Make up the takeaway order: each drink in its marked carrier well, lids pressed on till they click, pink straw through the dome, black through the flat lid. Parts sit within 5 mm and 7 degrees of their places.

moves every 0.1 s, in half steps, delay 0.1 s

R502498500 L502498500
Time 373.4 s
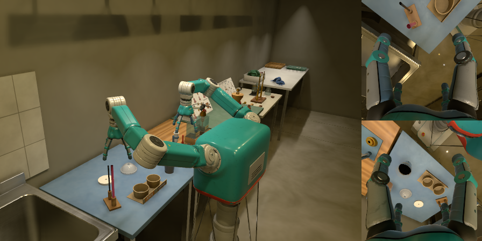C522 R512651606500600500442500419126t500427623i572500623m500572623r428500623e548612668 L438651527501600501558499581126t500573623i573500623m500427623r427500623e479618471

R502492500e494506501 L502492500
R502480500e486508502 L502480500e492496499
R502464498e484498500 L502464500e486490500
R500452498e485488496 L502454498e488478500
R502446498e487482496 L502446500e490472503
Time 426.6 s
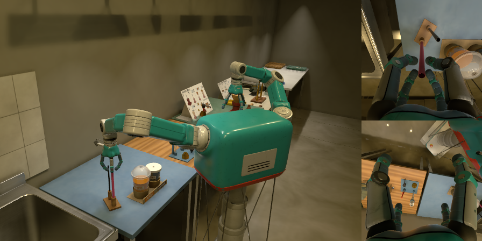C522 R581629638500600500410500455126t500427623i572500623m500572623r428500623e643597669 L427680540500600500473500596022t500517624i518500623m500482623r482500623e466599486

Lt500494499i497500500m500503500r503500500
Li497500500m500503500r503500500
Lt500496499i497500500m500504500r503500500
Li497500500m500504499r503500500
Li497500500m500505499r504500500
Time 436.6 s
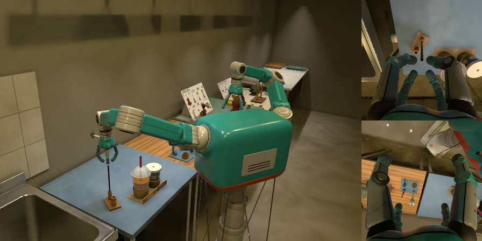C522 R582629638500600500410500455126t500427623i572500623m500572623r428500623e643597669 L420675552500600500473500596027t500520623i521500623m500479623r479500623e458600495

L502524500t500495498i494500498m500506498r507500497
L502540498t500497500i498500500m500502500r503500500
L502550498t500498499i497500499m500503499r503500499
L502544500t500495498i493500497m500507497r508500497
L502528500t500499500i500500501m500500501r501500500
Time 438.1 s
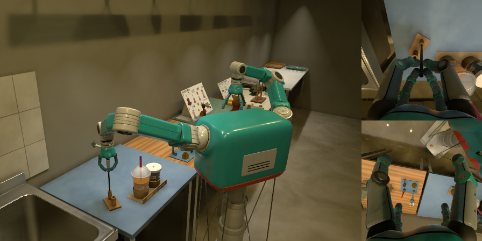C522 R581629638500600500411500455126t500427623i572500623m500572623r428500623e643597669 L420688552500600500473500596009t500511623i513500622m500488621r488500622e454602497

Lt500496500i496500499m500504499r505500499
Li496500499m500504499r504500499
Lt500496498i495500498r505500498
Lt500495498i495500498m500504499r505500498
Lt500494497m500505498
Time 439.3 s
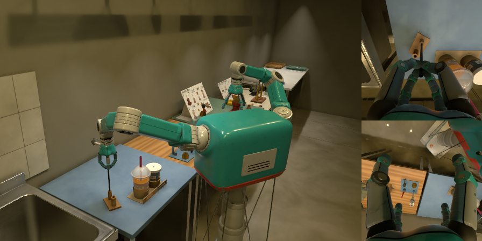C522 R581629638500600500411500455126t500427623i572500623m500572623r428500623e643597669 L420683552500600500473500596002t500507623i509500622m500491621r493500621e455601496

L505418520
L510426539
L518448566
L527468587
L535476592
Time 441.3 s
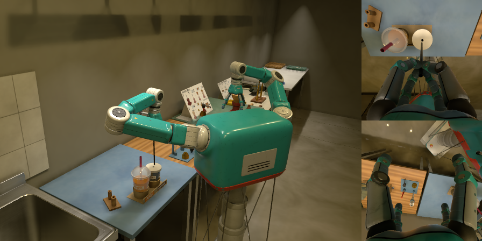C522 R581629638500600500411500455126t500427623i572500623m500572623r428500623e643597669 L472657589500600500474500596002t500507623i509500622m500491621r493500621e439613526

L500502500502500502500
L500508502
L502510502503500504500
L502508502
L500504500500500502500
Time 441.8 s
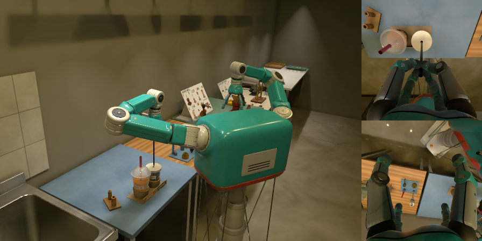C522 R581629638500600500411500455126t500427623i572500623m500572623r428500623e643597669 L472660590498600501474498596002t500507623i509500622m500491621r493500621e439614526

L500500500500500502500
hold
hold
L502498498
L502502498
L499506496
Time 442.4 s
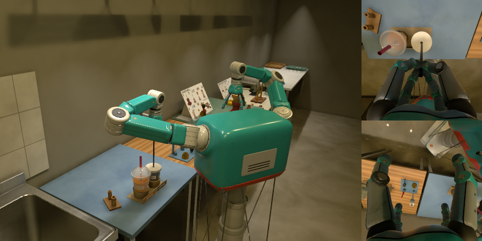C522 R581629638500600500410500455126t500427623i572500623m500572623r428500623e643597669 L472660590497600501474498596002t500507623i509500622m500491621r493500621e439614527

L500508498
L500508498
L500510498
hold
hold
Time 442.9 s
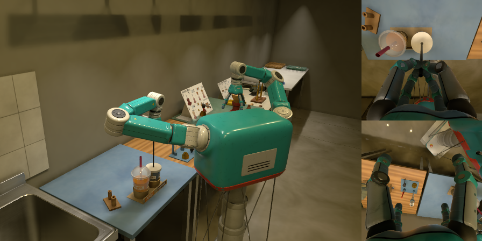C522 R581629638500600500411500455126t500427623i572500623m500572623r428500623e643597669 L472663590497600501474498596002t500507623i509500622m500491621r493500621e439615526

L502498500
hold
hold
L500508498
L500522498
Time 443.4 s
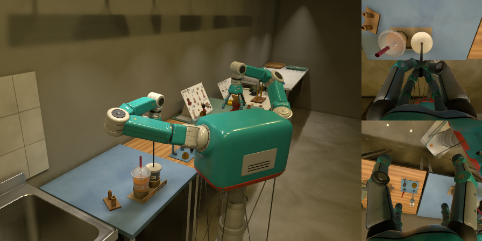C522 R581629638500600500411500455126t500427623i572500623m500572623r428500623e643597669 L472664590497600502474498596002t500507623i509500622m500491621r493500621e438615526

L502546500
L502568500
L500578500
L500576500
L502560500
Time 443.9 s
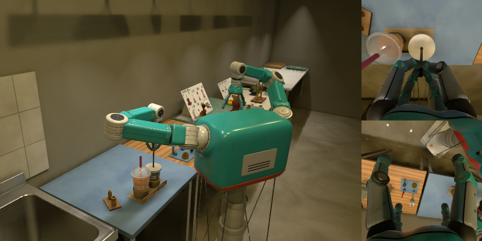C522 R581629638500600500411500455126t500427623i572500623m500572623r428500623e643597669 L472680590497600501474498596002t500507623i509500622m500491621r493500621e437621527

L502536498
L502516498
hold
hold
L500498500
L500500498
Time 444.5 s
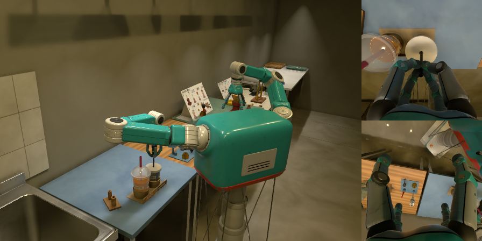C522 R581629638500600500411500455126t500427623i572500623m500572623r428500623e643597669 L472688590497600501474498596002t500507623i509500622m500491621r493500621e437625528

L500502498
L502502498
L502504500
L500506500
L500504498
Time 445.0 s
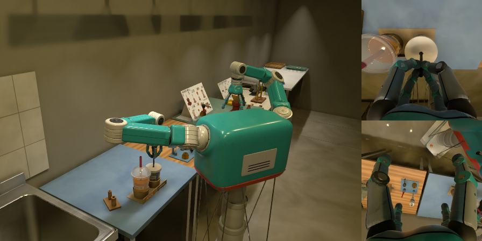C522 R581629638500600500411500455126t500427623i572500623m500572623r428500623e643597669 L472689590497600501474498596002t500507623i509500622m500491621r493500621e436626528

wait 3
Lt500500501i498500499m500503499r502500499
L500502498t500500501i499500500m500501500r501500500
Lt500501500i502500500m500498500r499500500
L500498498t500502499i503500500m500497500r497500500
Lt500504499i504500500m500496500r496500500
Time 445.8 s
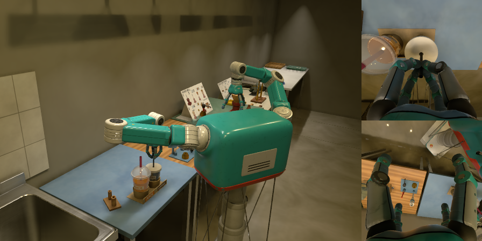C522 R582629638500600500411500455126t500427623i572500623m500572623r428500623e643597669 L472690590497600501474498596005t500508624i510500622m500490622r492500621e436626528

L500490500t500510499i508500500m500491500r491500500
L502482500t500513500i512500501m500488501r487500501
L502474498t500511500i509500501r489500502
L500456498i506500501r492500502
L500436500m500497501
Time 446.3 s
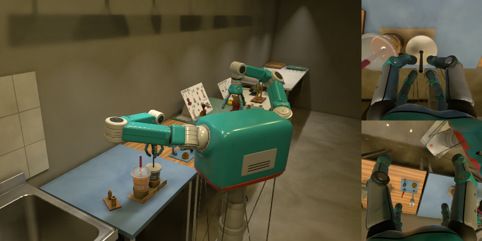C522 R581629638500600500411500455126t500427623i572500623m500572623r428500623e643597669 L472686590497600501474498596031t500522623i522500623m500478622r479500622e437625528

L502422498e507462493
L502414498
L500420498
L500434498
L502454500
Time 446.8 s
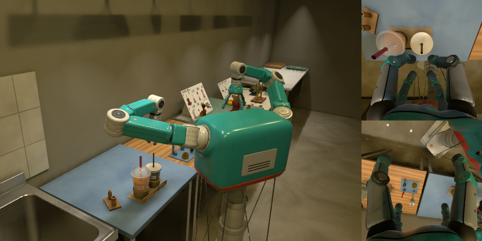C522 R582629638500600500410500455126t500427623i572500623m500572623r428500623e643597669 L472665590497600502474498596034t500524623i523500623m500476623r477500623e438616526

L502472500
L500486500
hold
hold
hold
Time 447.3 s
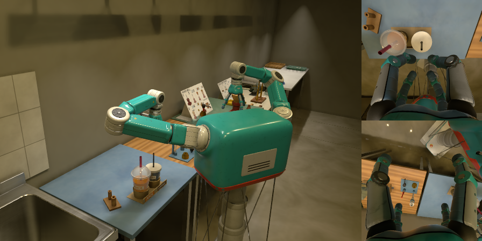C522 R581629638500600500411500455126t500427623i572500623m500572623r428500623e643597669 L472660590497600501474498596034t500524623i523500623m500476623r477500623e439614527

L502498498
hold
hold
hold
hold
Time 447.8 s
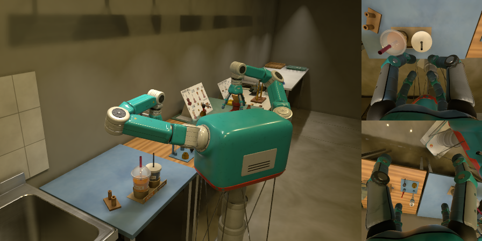C522 R581629638500600500411500455126t500427623i572500623m500572623r428500623e643597669 L472660590497600501474498596034t500524623i523500623m500476623r477500623e439614527

hold
hold
hold
hold
hold
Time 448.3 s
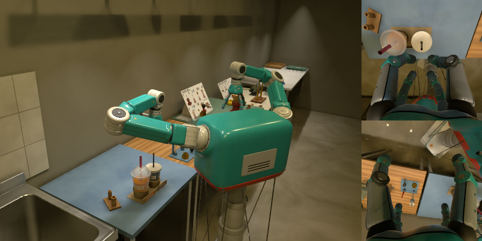C522 R581629638500600500411500455126t500427623i572500623m500572623r428500623e643597669 L472660590497600501474498596034t500524623i523500623m500476623r477500623e439614527

done
